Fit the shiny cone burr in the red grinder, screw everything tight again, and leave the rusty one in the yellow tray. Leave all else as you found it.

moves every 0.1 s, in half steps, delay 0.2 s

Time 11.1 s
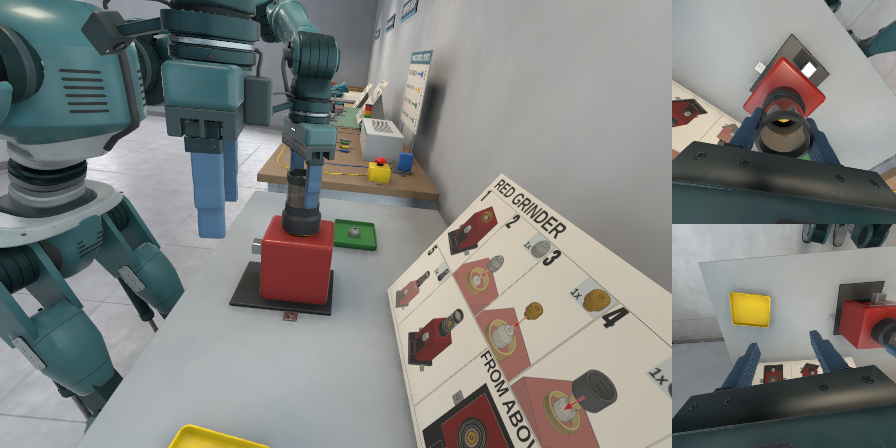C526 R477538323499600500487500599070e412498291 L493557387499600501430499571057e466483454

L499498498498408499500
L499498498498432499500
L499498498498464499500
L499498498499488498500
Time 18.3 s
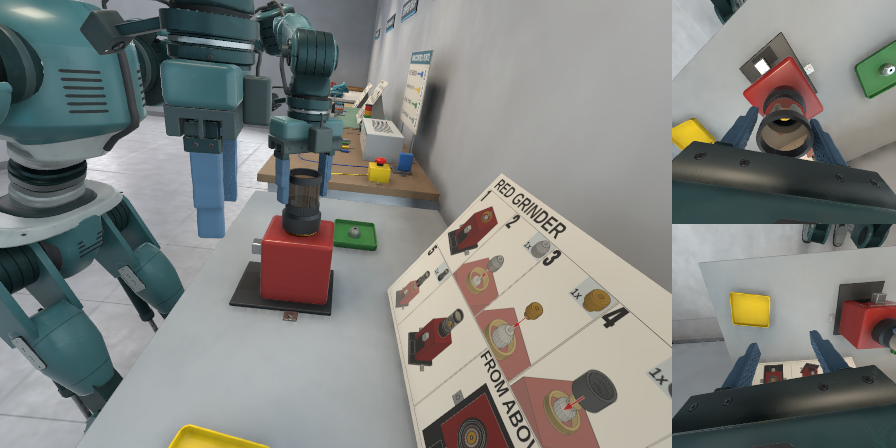C526 R477538323500600500487500599070e412498291 L493556386500600500588500547069e471493458

L500500500501614498500
L500502500501614498500e503512503
L499500502500608500460
L499500502500566500460
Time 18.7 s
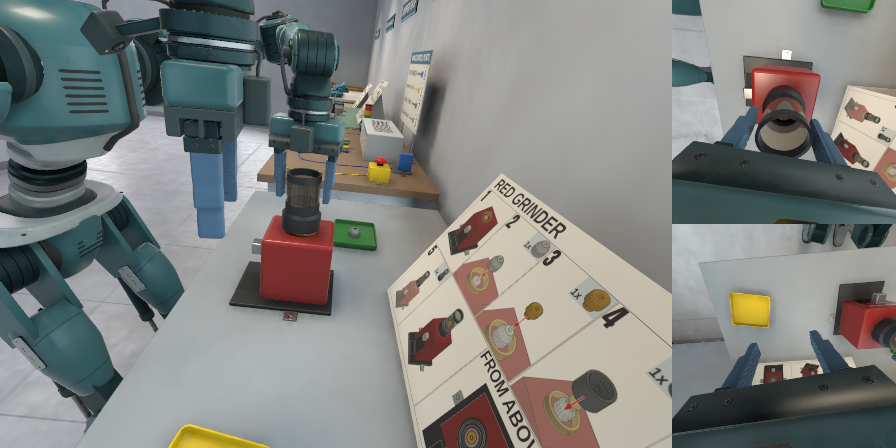C526 R477538323500600500487500599070e412498291 L492556386501600500589500454069e472496459

L500500500500524500460
L501500498500504500460
L498500499500500500490
L498500499500500500490
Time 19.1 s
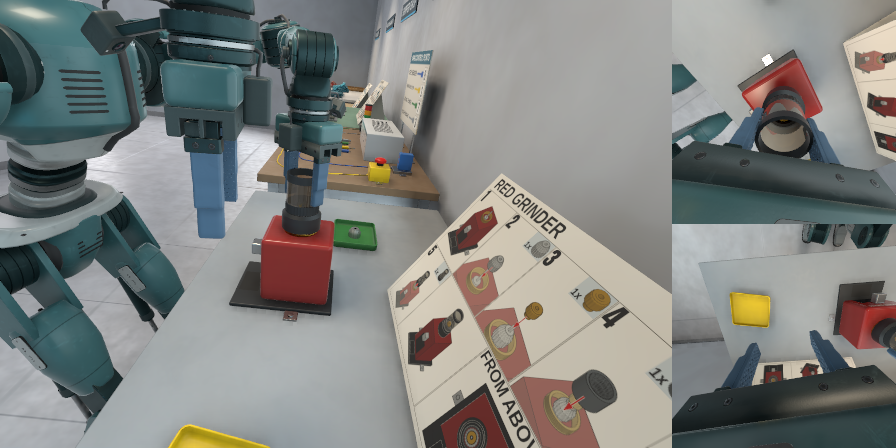C526 R477538323500600500487500599070e412498291 L493556387500600500571500429057e472497459

L498500499500492500490
L498500499500452500500
L499500498500408500500e495484496
L499500498499390502500
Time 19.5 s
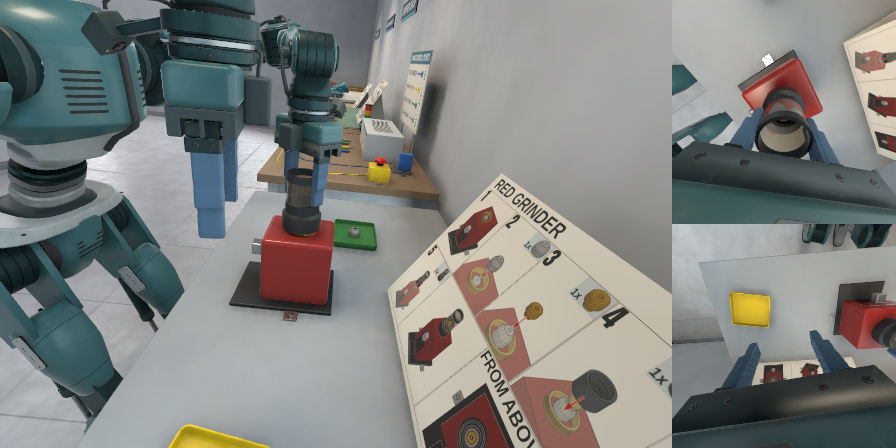C526 R477538323500600500487500599070e412498291 L493556387500600500576500434056e472497459

L499500498499386502500
L499500498499384502500
L499500498498386501500
L499500498498386501500e493478496
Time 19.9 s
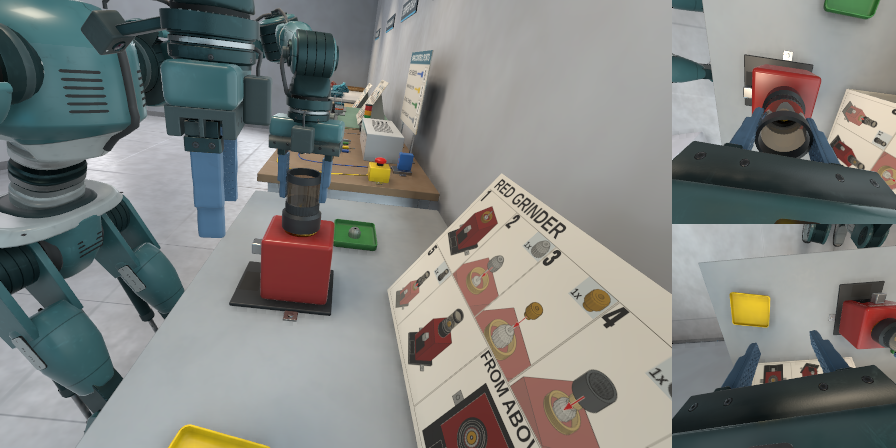C526 R477538323500600500487500599070e412498291 L493556387500600501598499521056e471493458

L499500498498386501500
L499500498498386501500
L499498498498386501500
L499498498498384501500
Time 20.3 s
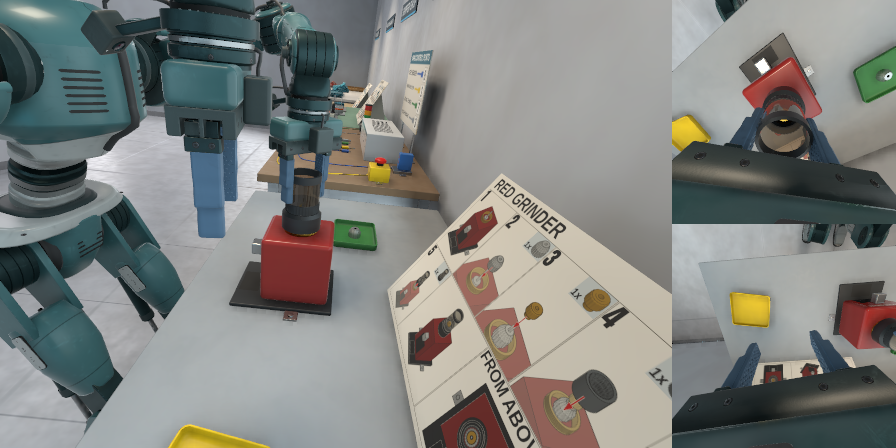C526 R477538323500600500487500599070e412498291 L492556387500600501548499588056e469489457

L499498498498384501500
L499498498498386501500e488476492
L499498498498386499500
L499498498498386499500
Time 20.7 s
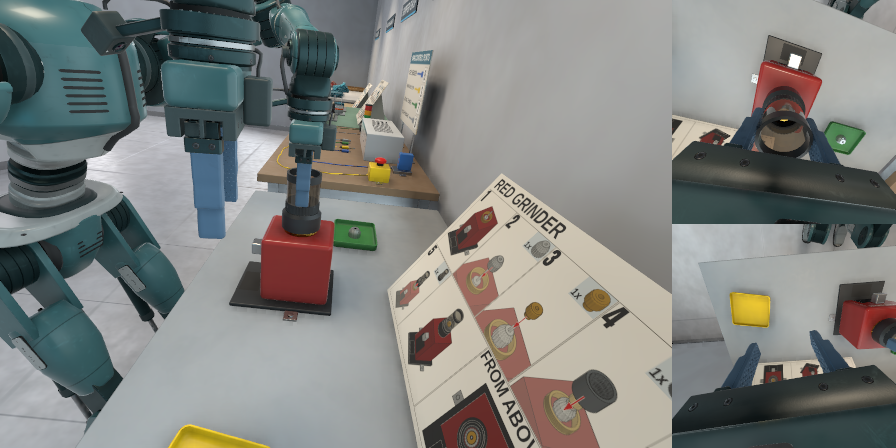C526 R477538323499600500487500599070e412498291 L492556387500600501475499597056e467485455

L499498498498386499500
L499498498498386499500
L499496498498392499500
L499490498498432499500
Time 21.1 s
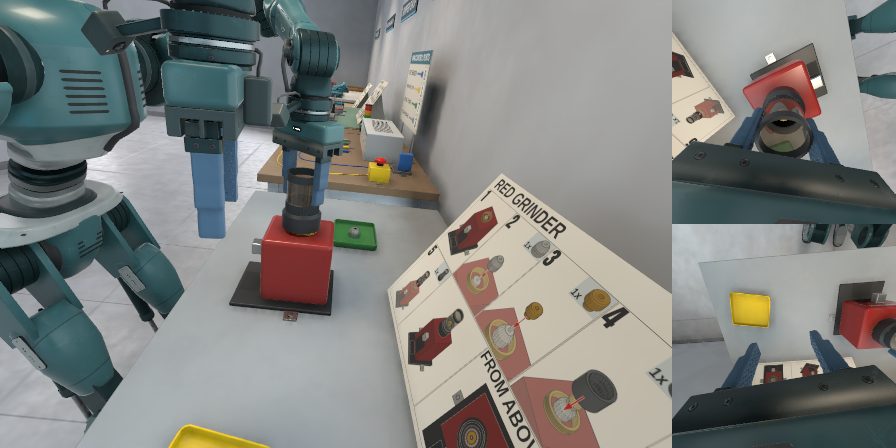C526 R477538323500600500487500599070e412498291 L492556387500600501406500534056e464480453

L499486498
hold
hold
hold
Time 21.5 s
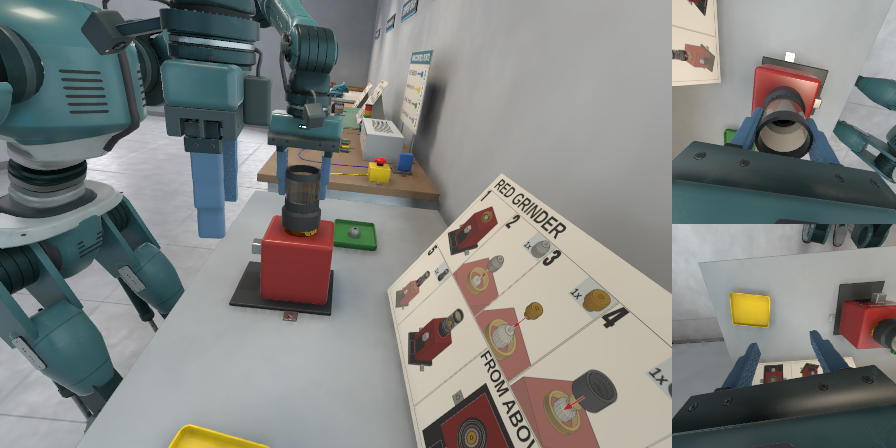C526 R477538323500600500487500599070e412498291 L492554386500600500400500505056e463478452

hold
L502488501
R501500504499504498500 L502474501
R506500523499522498500 L499450504
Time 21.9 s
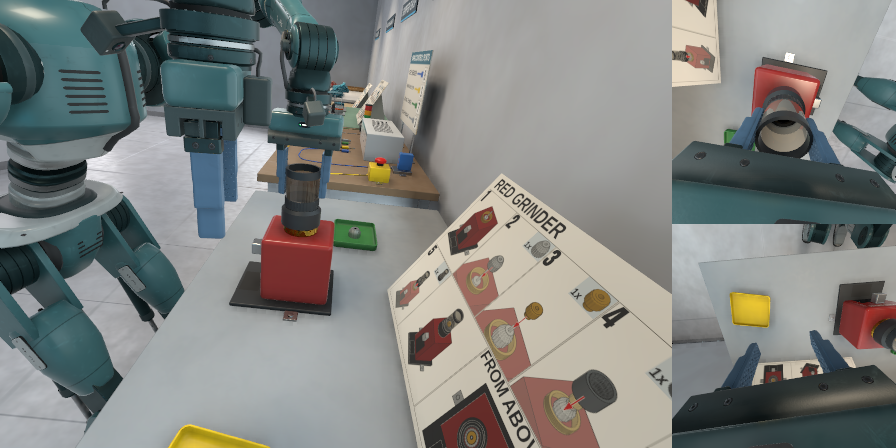C526 R477538323500600500487500599070e412498291 L493552386500600500400500505056e463477452

R511500547500542500500 L496434513
R518502585502570501500e542466535 L490442553
R527504612502596501500e555458552 L485466598
R529504626500608500500e565464563 L480488621
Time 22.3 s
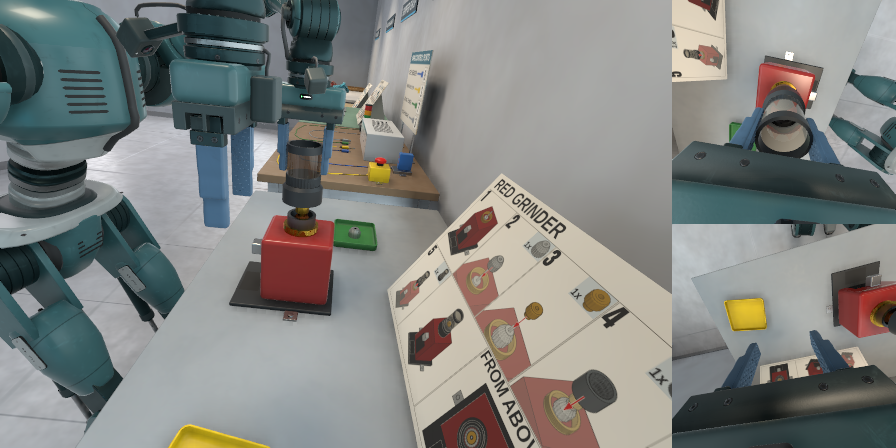C526 R481538336500600500528500596070e417494295 L491541394501600500400501505056e460471458

R529508628500610500500e565472569 L477506625
R530512624502610499500e563476577 L478524621e476488608
R528516623502610499500e560480585 L479538619e476500601
R528526621502610499500e557486588 L481556611e483512593
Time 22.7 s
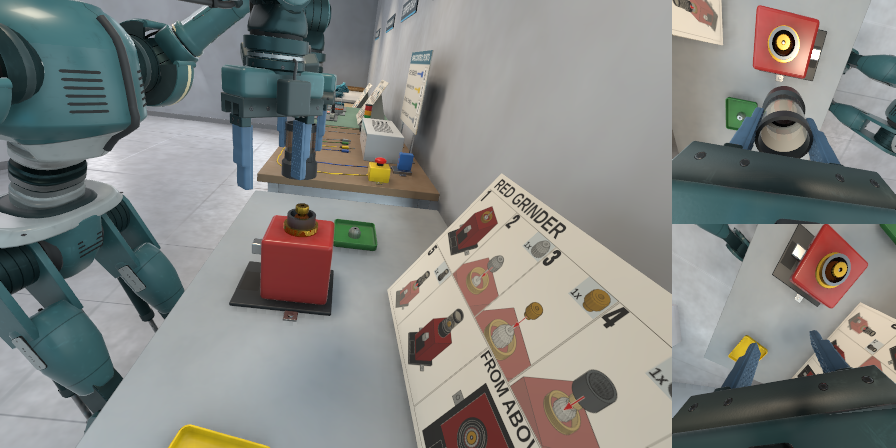C526 R487540364500600500589500545070e431487311 L486544421501600500400501505056e456466483

R526538614502606501500 L482572601
R519554583502584501500 L486590583e504548570
R512560550501558498500 L489604566502502501500e521582569
R506544521501530498500 L493616546e533606558
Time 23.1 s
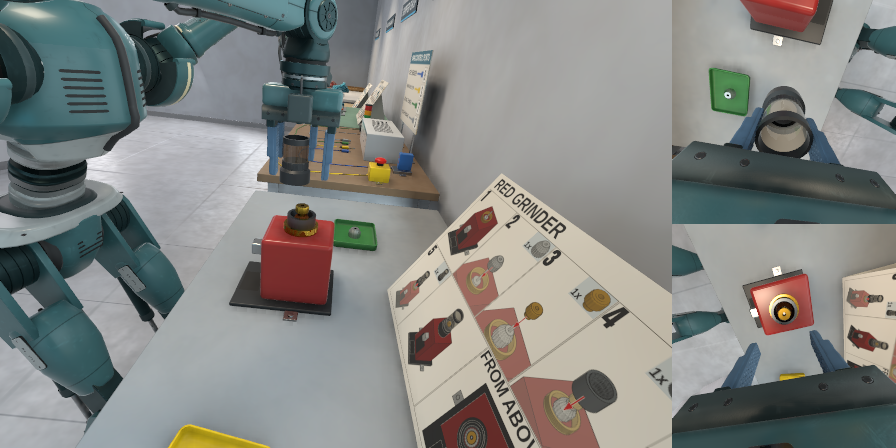C526 R492548384500600500599500483070e442486329 L483557439500600500400500505056e454472501

R503520505 L495620530e535616544
R501506498 L497608516e527604527
R499502498500500500500 L500588506e519580512
L500558500
